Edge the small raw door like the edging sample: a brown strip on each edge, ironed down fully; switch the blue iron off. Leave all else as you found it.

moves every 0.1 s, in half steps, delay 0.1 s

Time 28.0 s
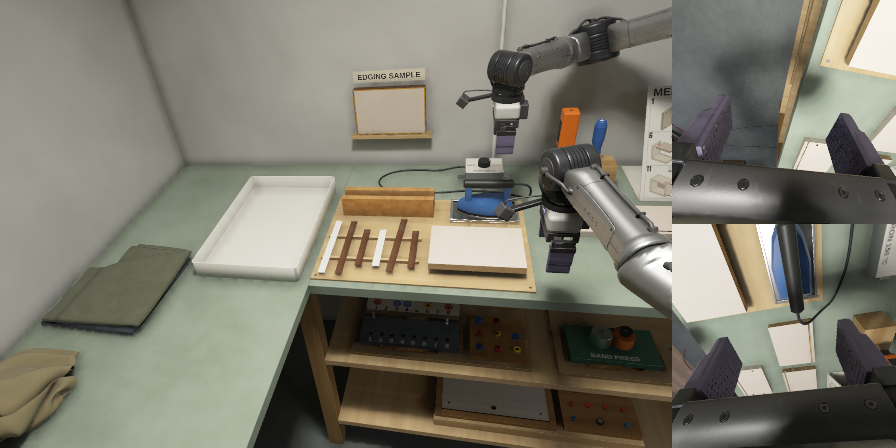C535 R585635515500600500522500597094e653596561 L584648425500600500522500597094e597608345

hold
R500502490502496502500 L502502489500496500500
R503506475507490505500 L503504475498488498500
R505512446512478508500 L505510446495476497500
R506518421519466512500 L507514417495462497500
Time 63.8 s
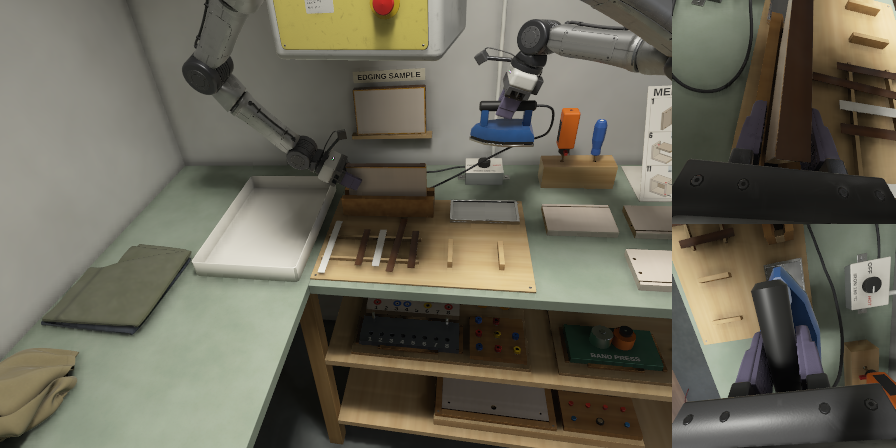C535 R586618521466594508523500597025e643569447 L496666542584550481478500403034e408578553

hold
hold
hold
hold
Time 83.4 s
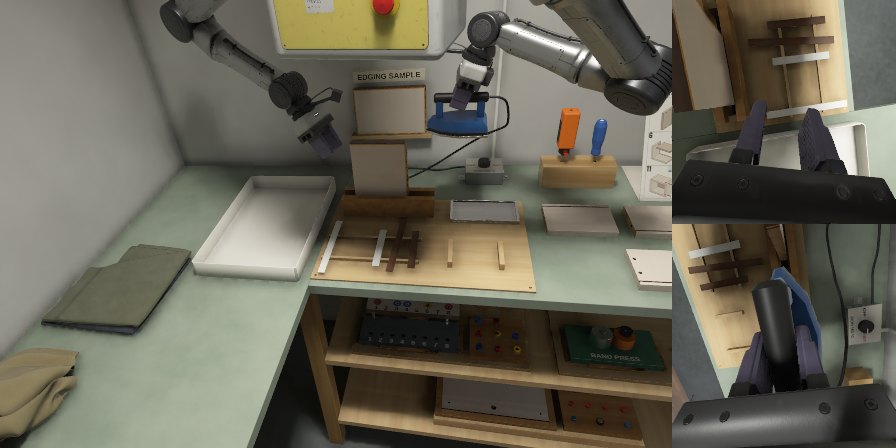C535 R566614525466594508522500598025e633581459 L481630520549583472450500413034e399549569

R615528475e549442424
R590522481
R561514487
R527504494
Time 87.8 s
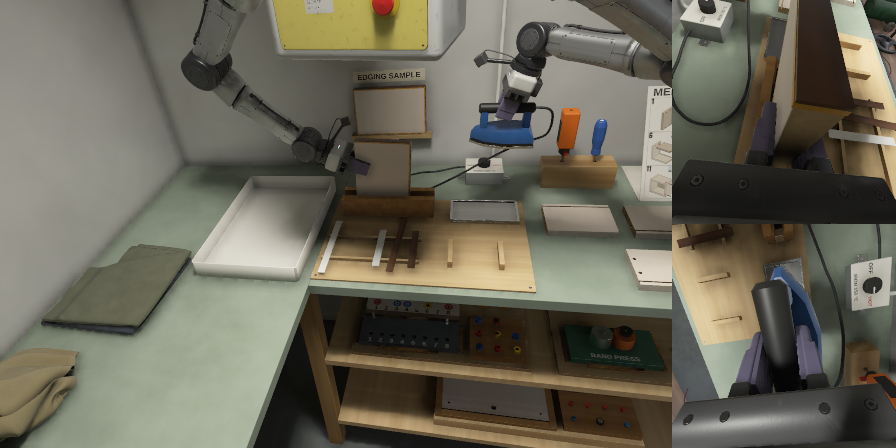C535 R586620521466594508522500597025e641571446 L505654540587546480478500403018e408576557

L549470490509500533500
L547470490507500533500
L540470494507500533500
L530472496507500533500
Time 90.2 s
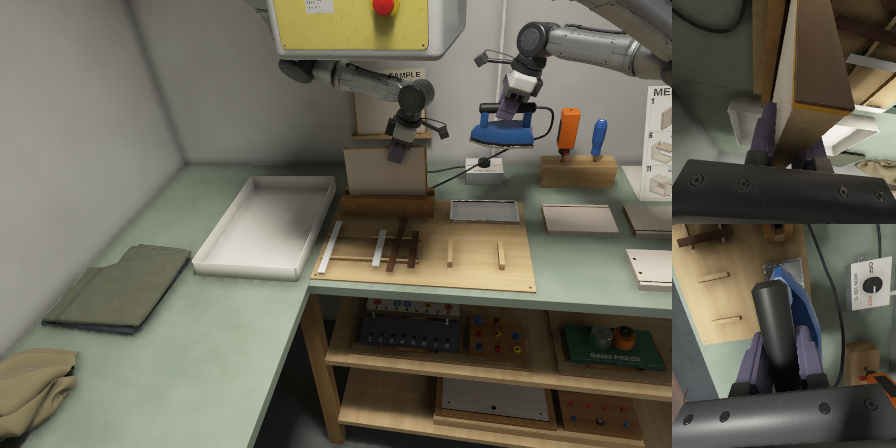C535 R586620521467594508522500597025e641571446 L521649536467594508478500403018e466585569

L500502500
L502508502
L502520500
L502530500
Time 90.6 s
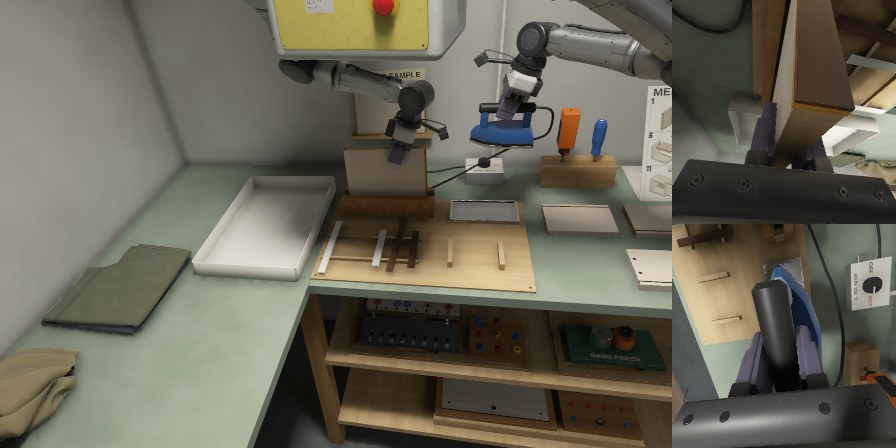C535 R586620521467594508522500597025e641571446 L521651536467594508478500403018e466585569

L500540500500500502500
L500542502
L500536500
L502528500
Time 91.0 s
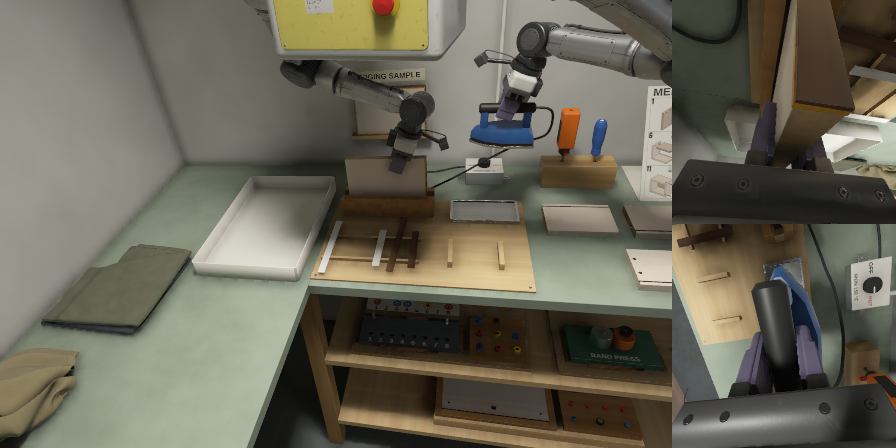C535 R586620521467594508522500597025e641571446 L521659536467594508478500403018e467588566

L502516500
L502508502
L500502502
hold
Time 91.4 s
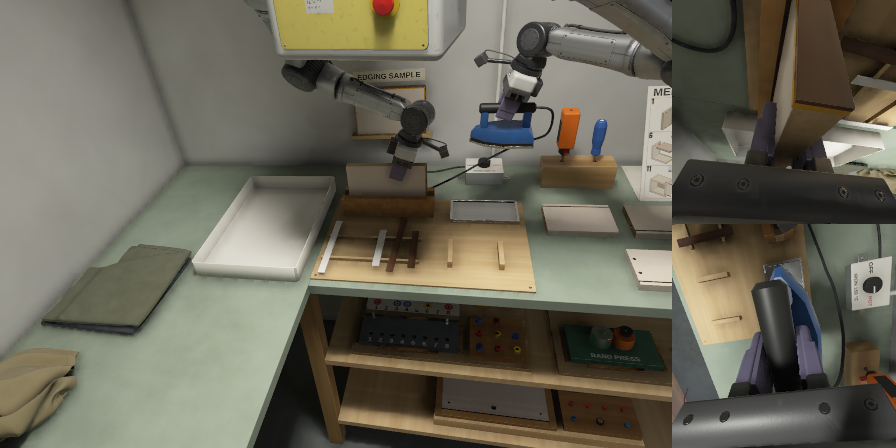C535 R586620521467594508522500597025e641571446 L521663536466594508478500403018e468589564

hold
L500502500500500498510
hold
hold
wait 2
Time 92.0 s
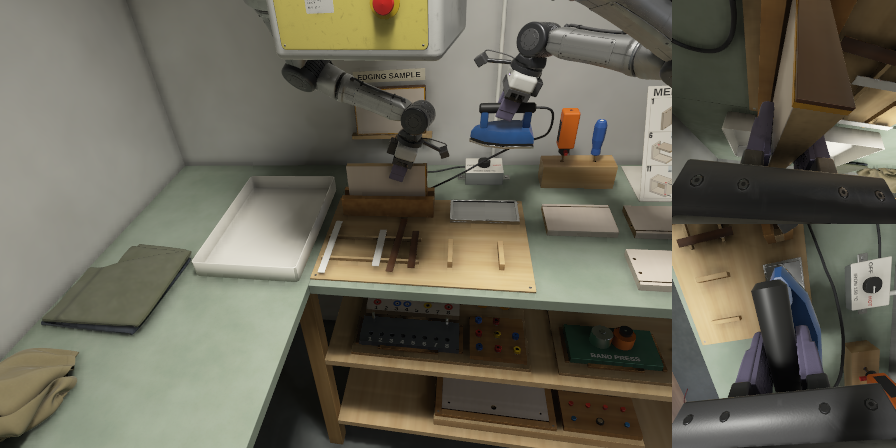C535 R586620521467594508522500597025e641571446 L521663536466594508478500403028e468589564

L500500502
L500492502
L500478502
L500454500
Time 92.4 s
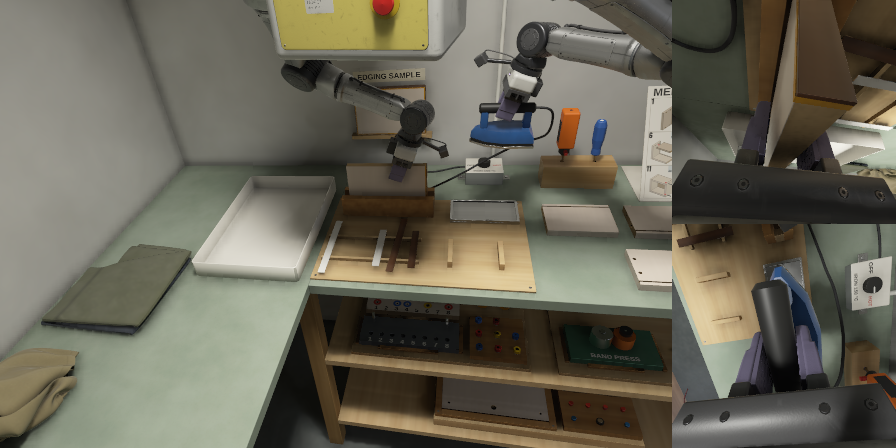C535 R586620521467594508522500597025e641571446 L521661536467594508478500403028e467588565

L502428500
L501416494500496500500e495476526
L498422482502488498500
L493446457503474495500
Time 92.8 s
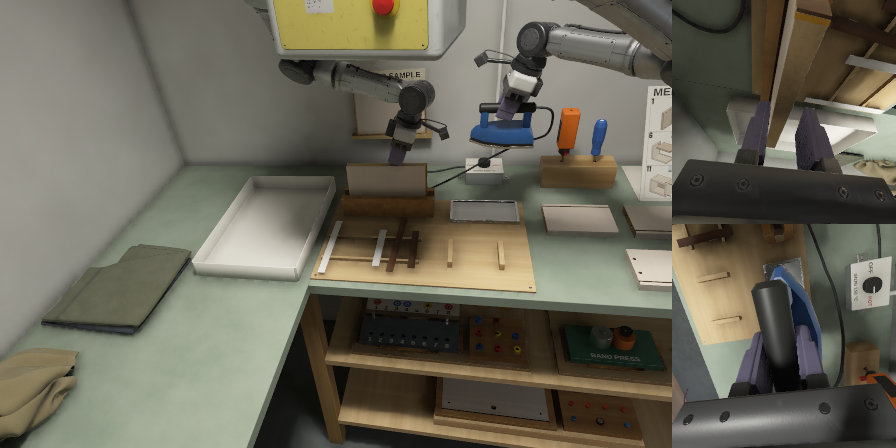C535 R586620521467594508522500597025e641570446 L521646535467594507481501402028e466584569

L486478425504458491500
L483504403508446488500
L482516396507440486500
L484524397507436486500
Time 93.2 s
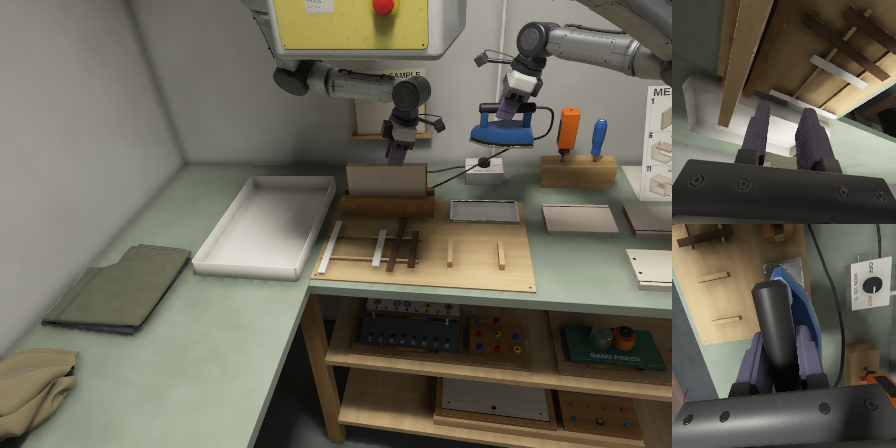C535 R586620521467594508522500597025e641570446 L518644517474596501516505401028e460593559

L486532405507436486500
L491546418509436486500e465540424
L494562434509436486500e462534428
L497572446507436486500e460528429
